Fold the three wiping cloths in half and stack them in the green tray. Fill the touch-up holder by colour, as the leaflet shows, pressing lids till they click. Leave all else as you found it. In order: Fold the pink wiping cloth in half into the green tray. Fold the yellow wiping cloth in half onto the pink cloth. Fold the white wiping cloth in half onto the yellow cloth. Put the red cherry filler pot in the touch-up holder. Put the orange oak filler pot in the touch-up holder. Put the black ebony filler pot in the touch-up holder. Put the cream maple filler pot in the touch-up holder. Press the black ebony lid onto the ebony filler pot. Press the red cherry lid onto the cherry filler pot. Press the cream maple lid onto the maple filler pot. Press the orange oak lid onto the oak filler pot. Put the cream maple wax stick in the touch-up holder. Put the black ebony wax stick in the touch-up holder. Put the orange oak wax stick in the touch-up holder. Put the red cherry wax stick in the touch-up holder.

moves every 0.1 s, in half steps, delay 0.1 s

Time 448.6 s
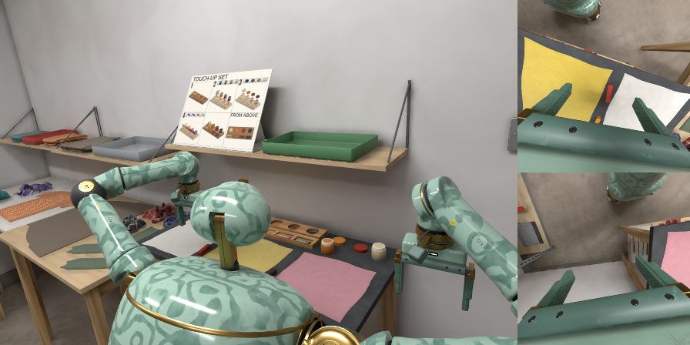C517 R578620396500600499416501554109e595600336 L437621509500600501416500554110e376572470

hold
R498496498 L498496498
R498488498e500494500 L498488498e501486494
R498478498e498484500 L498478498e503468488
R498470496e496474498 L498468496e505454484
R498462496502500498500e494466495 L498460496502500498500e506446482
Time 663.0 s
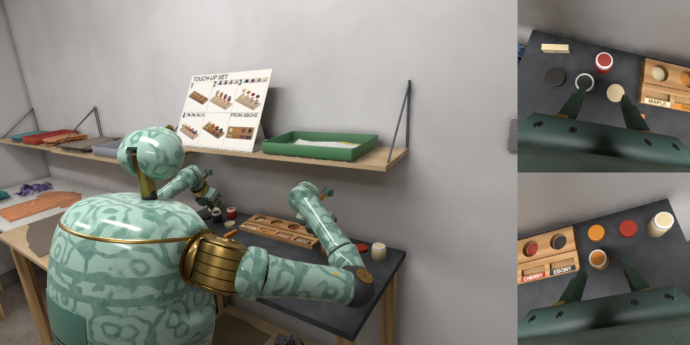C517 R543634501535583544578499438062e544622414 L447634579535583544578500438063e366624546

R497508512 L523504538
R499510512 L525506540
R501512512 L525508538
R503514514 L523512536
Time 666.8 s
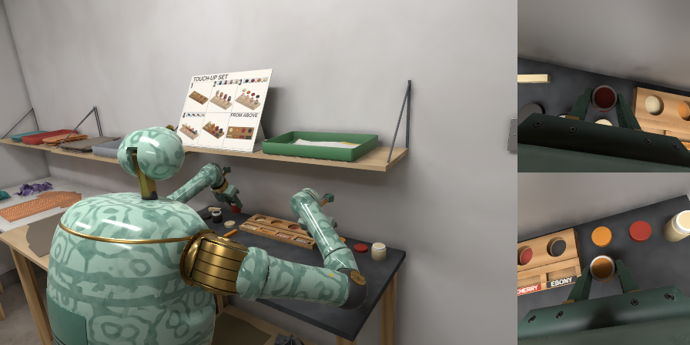C517 R545642508535583544578500438042e541626419 L464637593535583544578500437043e385625546

R498490500 L556496461
R500492498 L556496461
R500492498 L554496459
R498492500 L554498459500500498500
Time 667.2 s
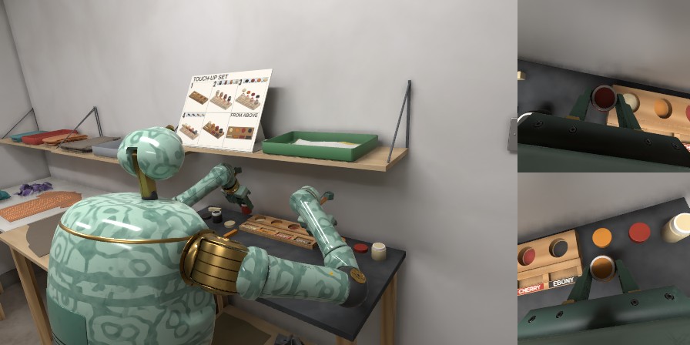C517 R545640508535583544578500438042e541625420 L478636584535583544578500437043e395624545

R498492500 L556496461
L556496461
R500494498 L554498459
R500492498 L554498459
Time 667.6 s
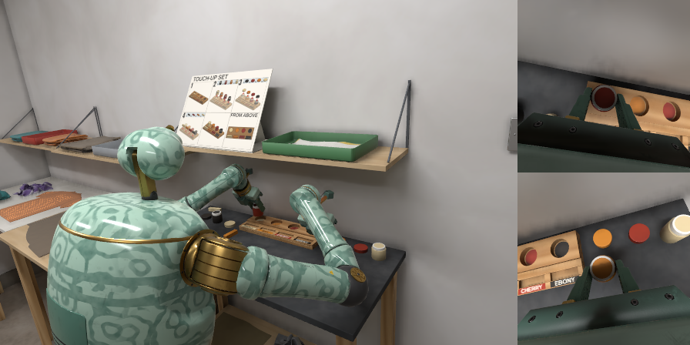C517 R545639508535583544578500438042e541624420 L490636576536583544578500437043e405623542

R500492498 L552498458
R498492500 L552498456
R498494500 L554498457
R498494500 L554498457
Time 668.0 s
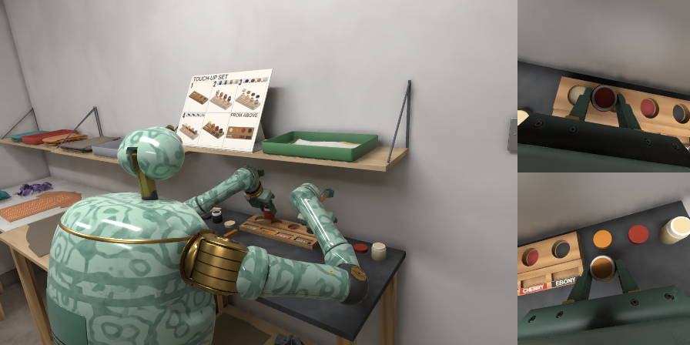C517 R545637508535583544578500438042e542624420 L501636567536583544578499437043e415621538

R500494498 L550498460
L539498467
L526500476
L511498487
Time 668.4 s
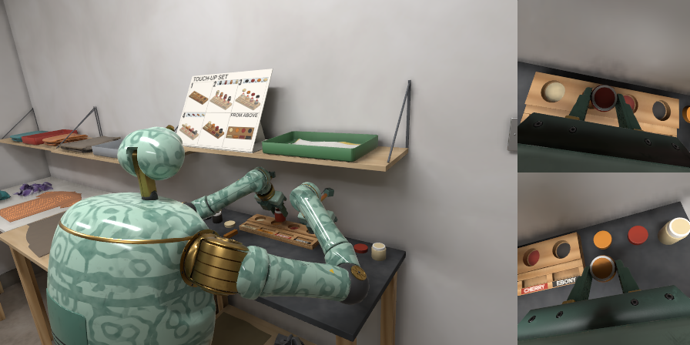C517 R545637508535583544578500438042e542623420 L511637560535583544578500437043e424618533

hold
hold
hold
L507498495
L515498487
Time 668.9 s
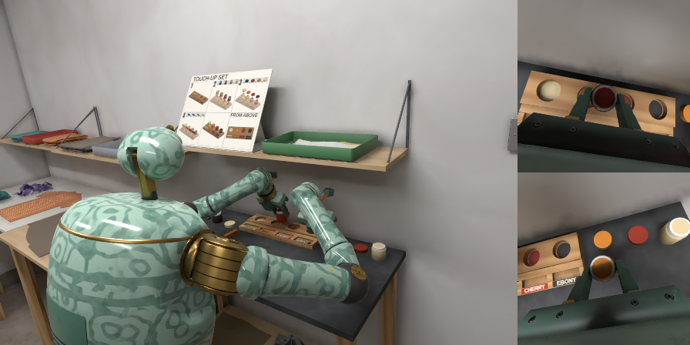C517 R545637508535583544578500438042e542623420 L512637559536583544578499437043e425618532

L524498478502500500500
L531500473
L533504471
L533506473
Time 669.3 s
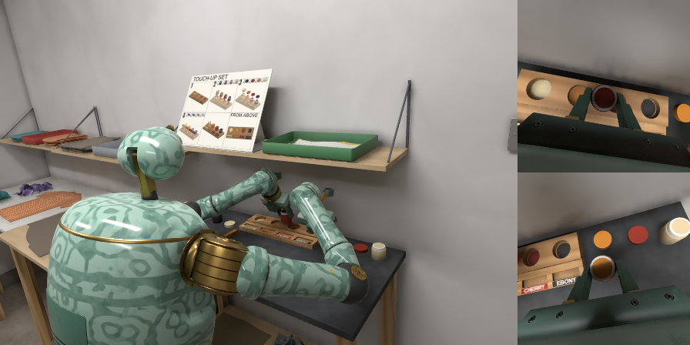C517 R545637508535583544578500438042e542623420 L517637555535583544578500437043e430616529

L524506480
L515504487
L507502493
hold
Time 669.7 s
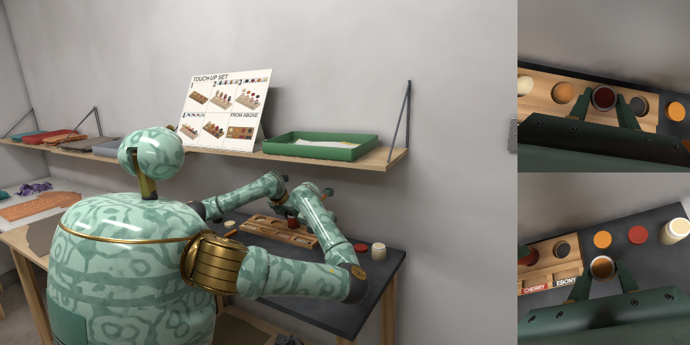C517 R545637508535583544578500438042e542623420 L523639551535583544578500437043e434615525

hold
hold
L498500498
L500502496
L500506496
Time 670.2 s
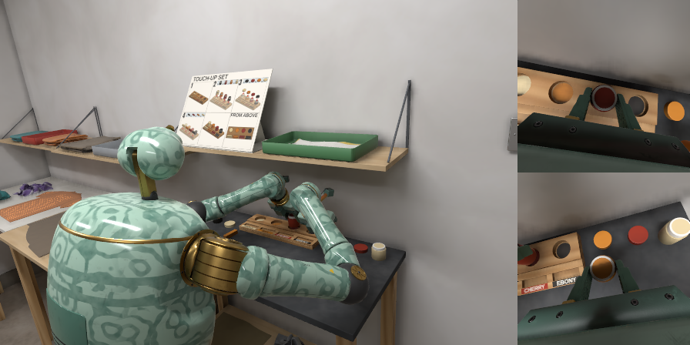C517 R545637508535583544578500438042e542623420 L523639550536582544578500437043e434615524

L500506498
L498508500
L498508500
L498508498
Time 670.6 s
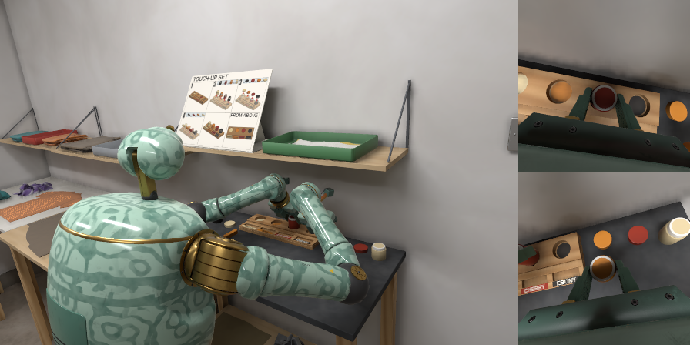C517 R545637508535583544578500438042e542623420 L523641550535583544578500437043e434616524

L498508498
L498508500
L500508500
L500506500
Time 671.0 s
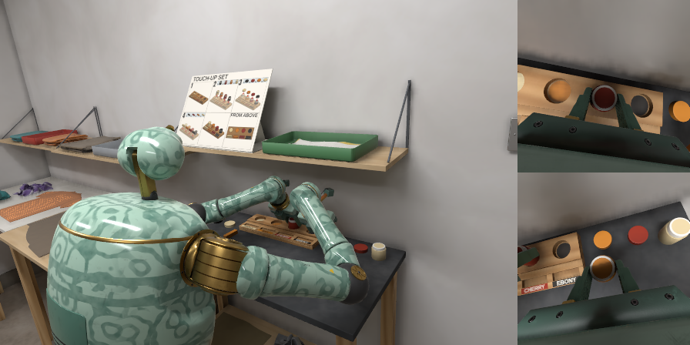C517 R545637508535583544578500438042e542623420 L523643550535582544578500437043e434617524

L498506498
L498506498
L498498500
hold
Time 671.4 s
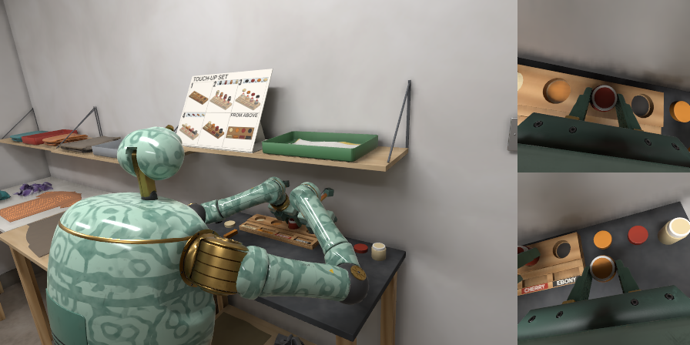C517 R545637508535583544578500438042e542623420 L523643550536582544578500437043e434617524

hold
hold
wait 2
L498498498500500500517
hold
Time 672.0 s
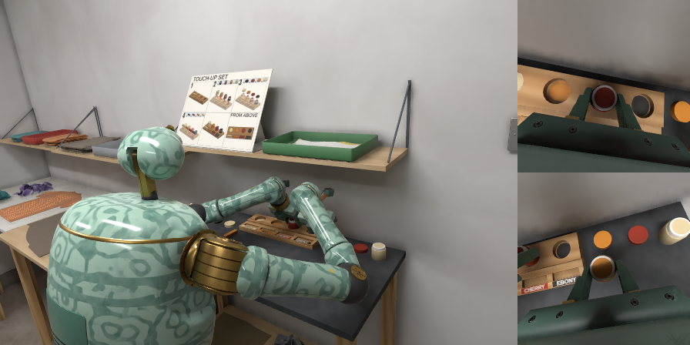C517 R545637508535583544578500438042e542623420 L523643550535582544578500437043e434617524

hold
hold
L498496498
L493482491
R498498500 L483468486500498500500
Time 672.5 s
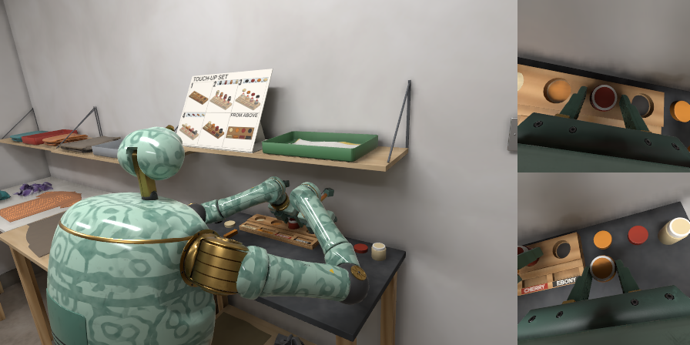C517 R545637508535583544578500438042e542623420 L523643550535583544578500437060e434617524

R494496503 L465460485
R487496509 L447462487
R478498516 L434474502
R472498520 L426488516
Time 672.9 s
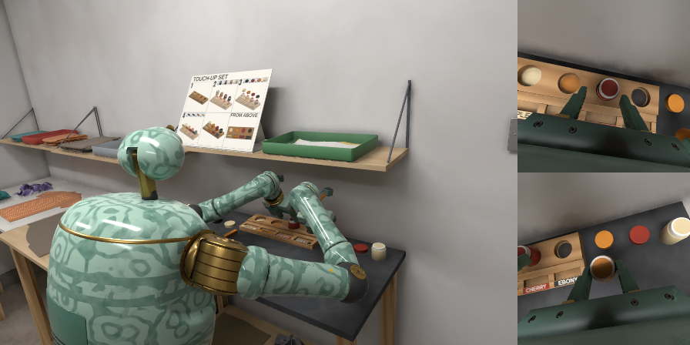C517 R544637509535583544578500438042e542623422 L516636547535582544578500438060e430619527

R470498523 L425496526
R468498525 L427498530
R465498527 L429498532
R463498529 L429498534
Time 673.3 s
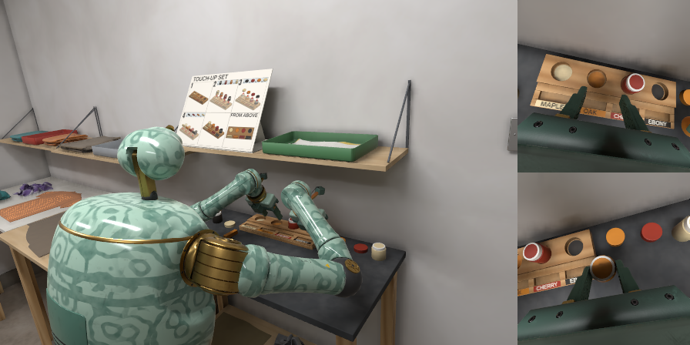C517 R538637514535583544578500438042e540623428 L501634552536582544578500438060e419625533

R461498531 L427500536
R461498531 L428500538
R461498533 L428500538
R461498533 L430498538e438510517
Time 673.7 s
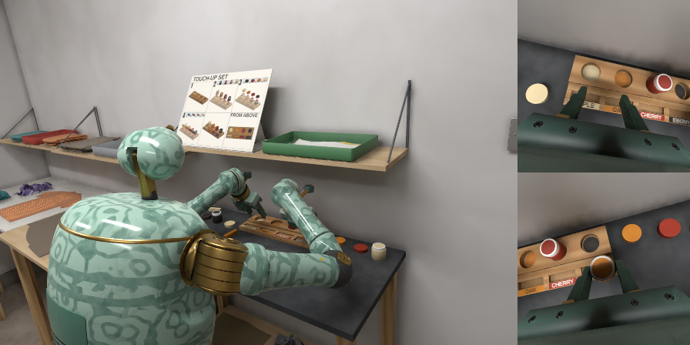C517 R530637521535583544578500438042e536622435 L486634559536582545578500438060e406628539

R459498535 L431500536e441510513
R457498534 L431500536e436508514
R455498536 L428502538e435504512
R452498538 L430500538e435504508
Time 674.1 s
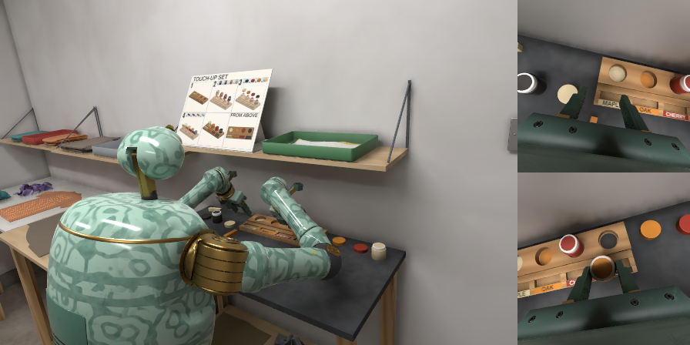C517 R522637528535583544578500438042e531621444 L471634567535582545578500438060e392630543

R452498538 L431500536e437502506
R452498540 L433500536e437502505
R450498544 L432500540e438500501
R450498548 L432502540498500500500e440500497
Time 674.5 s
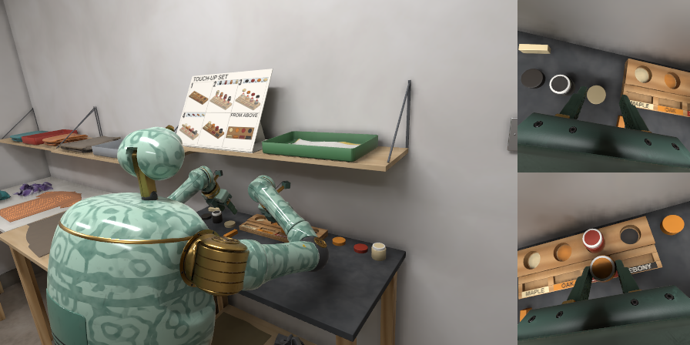C517 R512637536536583544578500438042e524620453 L457635575535582545578500438060e378631544

R451498550 L436508543
R455498552 L446520545
R466500549 L468538541
R480498542 L489548533
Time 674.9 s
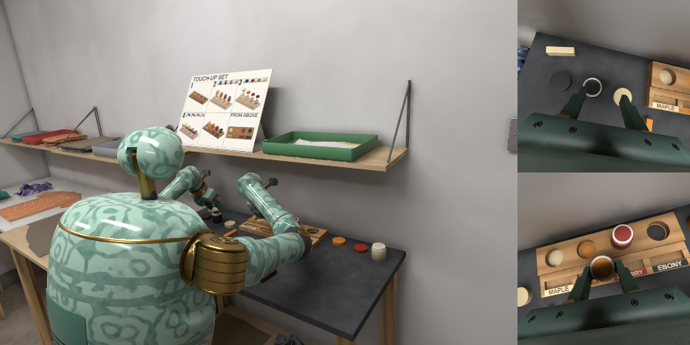C517 R502637547536583544578499437042e514617463 L443637584535583544578500438060e367632543

R492498525 L502544522
R499498512 L507530511
L504514502
hold
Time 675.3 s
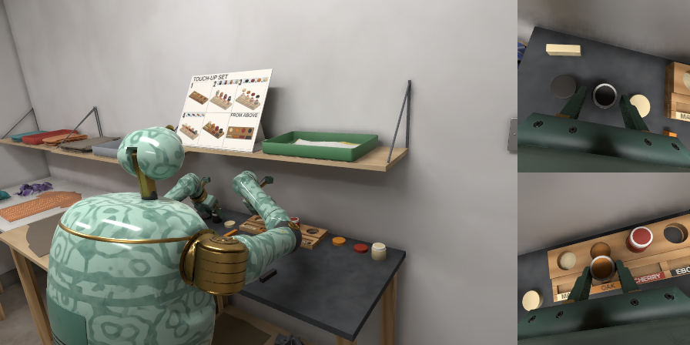C517 R499637553536582544578500437042e509614467 L443646590535583544578500438060e366635540

hold
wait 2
L500498498
R500498498 L502498498
hold
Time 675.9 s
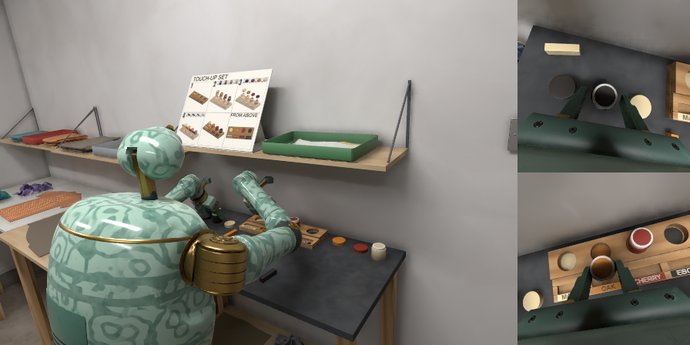C517 R499637554536582544578500438042e510614467 L443646590535583544578500438060e365636540

L500498498
R500498498
hold
L500498498500500500492
R502498502
R505498508 L500498500500500500475
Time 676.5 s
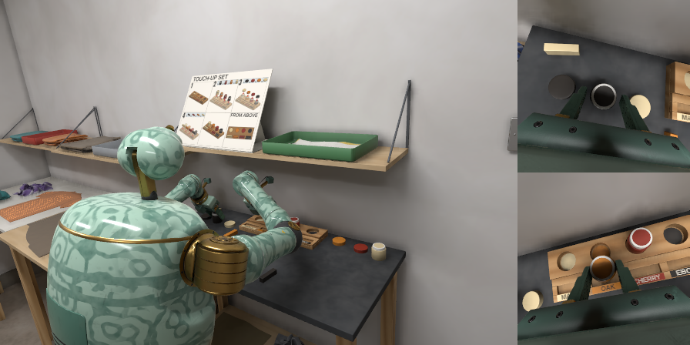C517 R500637553536582544578500438042e510614466 L443646590535583544578500438058e366636540

R511498517
R514500523
R518502526
R518502526
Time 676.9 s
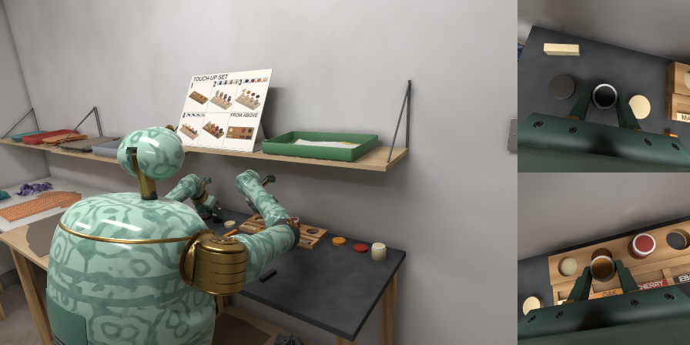C517 R502637557536582544578500437042e508612468 L443646590535583544578500438043e366636540

R514502521
R509504515
R505502507
R502500502500500500500
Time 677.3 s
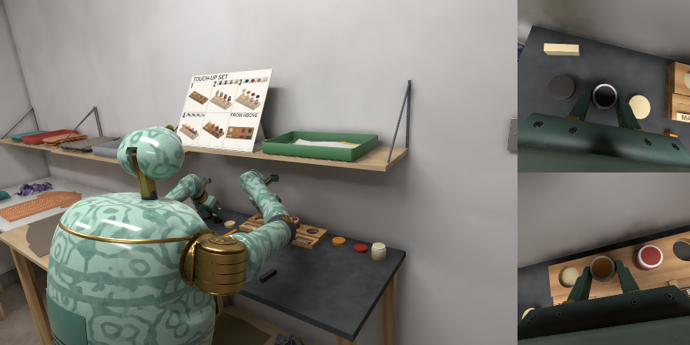C517 R505638562536582544578500437042e506610470 L443646590535583544578500438043e366636540

hold
hold
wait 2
R500500500
R500504502
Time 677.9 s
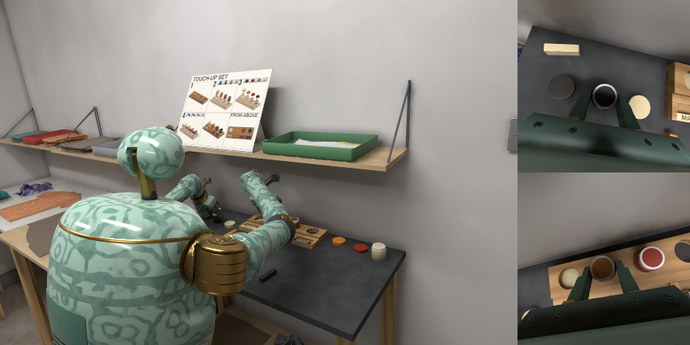C517 R505638562536582544578500437042e506610470 L443646590535583544578500438043e366636540

R500506500
R500508498
R500508498
R500510500
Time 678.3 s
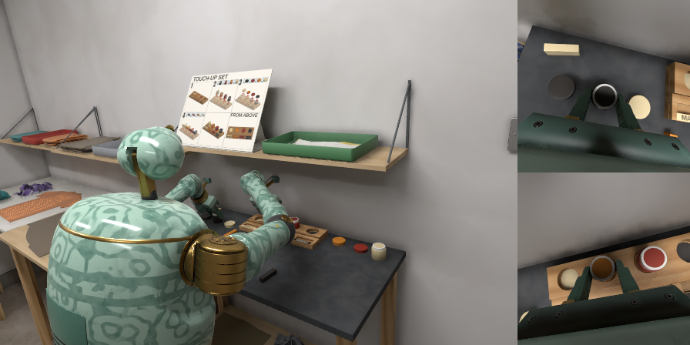C517 R505640562536582544578500437042e505610470 L443646590535583544578500438043e366636540

R498510500
R498508498
R500506498
R500504498
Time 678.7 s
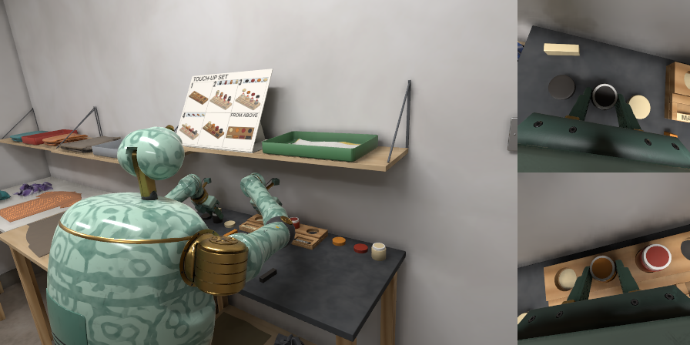C517 R505642563535582544578500437042e505611470 L443646590535583544578500438043e366636540

R500502500
R500504500
R500506498
R500498500
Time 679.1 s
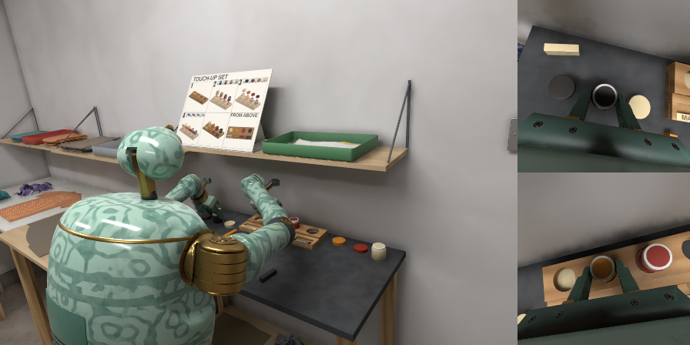C517 R505643563536582544578500437042e505612470 L443646590535583544578500438043e366636540

hold
hold
hold
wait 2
R498500498500500500517
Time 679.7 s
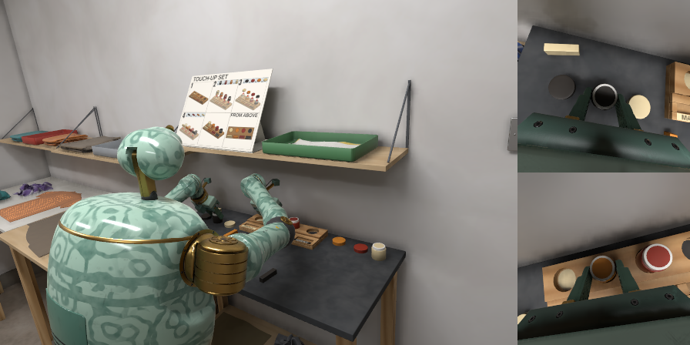C517 R505642563536582544578500437042e505612470 L443646590535583544578500438043e366636540

hold
hold
hold
R500496498
R497484494 L500488500
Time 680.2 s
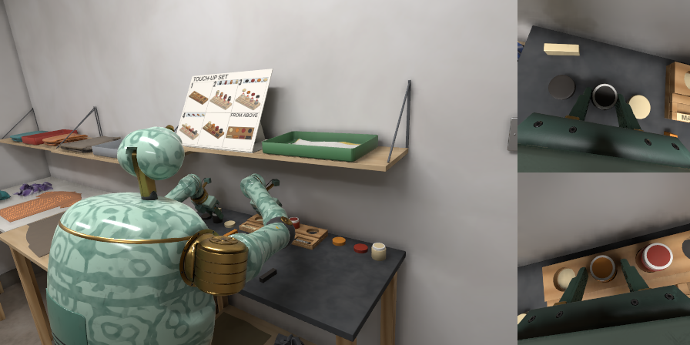C517 R505643563536583544578500437059e505612470 L443646590535583544578500438043e366636540

R491470485500498500500 L500476498
R489460467 L505462492
R495460447 L511454485
R512470435 L524462474502502500500
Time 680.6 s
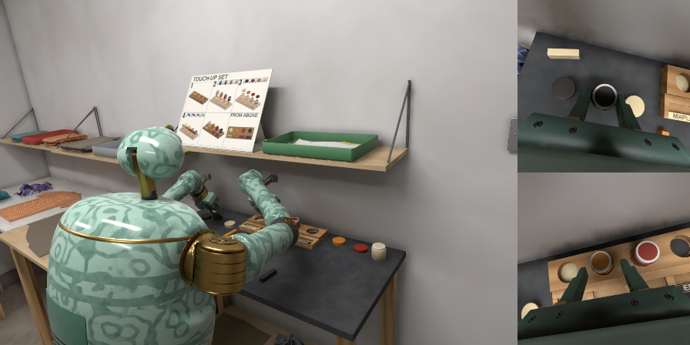C517 R503636558535582544579500438059e508612468 L444641589535583544578500438043e367634541

R530486430 L537480463502504500500
R544496430 L548492454500506500500
R550498432500502500500 L555494451498506500500e546506500
R554500436 L557496449500506500500
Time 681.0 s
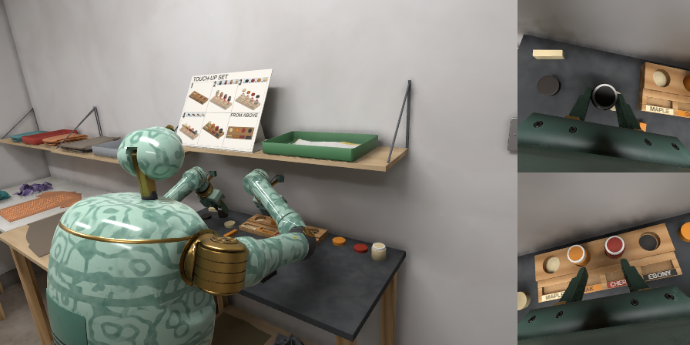C517 R510634543535582545579500438059e519616460 L452637581536582543577500436043e372631543

R557500441 L559498447500506500500
R559500441 L561496445500506500500
R559500441 L563496445500506500500
R561500443 L563498447500506500500e559504489
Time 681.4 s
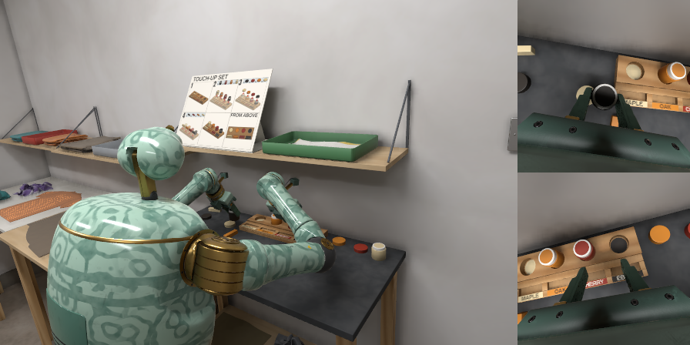C517 R522634531535582545578500438059e529619448 L465637570538583542574500433043e383632543

R563500447 L563498449500506498500e560504485
R565500448 L561498449500506498500e558502485
R563500447 L559498451500508500500e554498485
R563498447 L559498451500508500500
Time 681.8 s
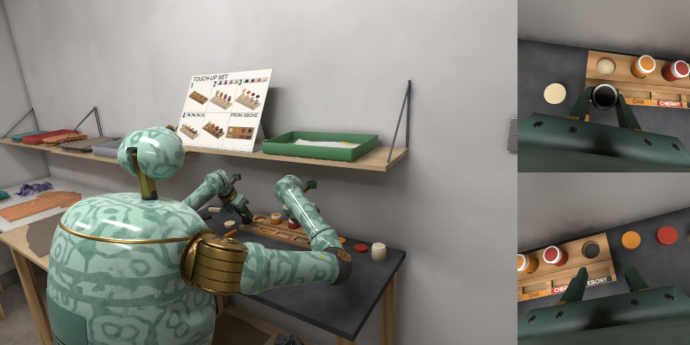C517 R535634520535582544578500438059e537621435 L478637560540583540571500429043e396632541

R565498450 L559498451500508498500
R565500450 L559498451500508498500
R565500450 L558498453502508500500
R565500450 L560498453500508500500
